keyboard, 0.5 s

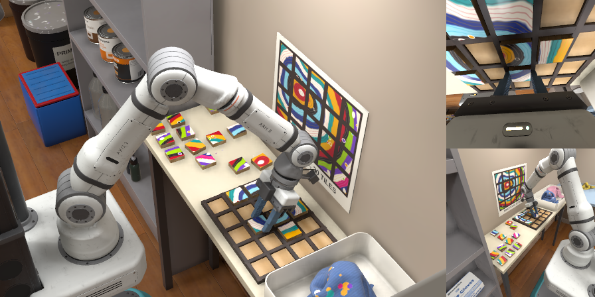R 92 1228 1069, -38 90 -21, 48 0 -88, 43. Camera 2057, 0 68 74, 100 0 0

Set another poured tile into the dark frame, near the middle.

> f1 z13
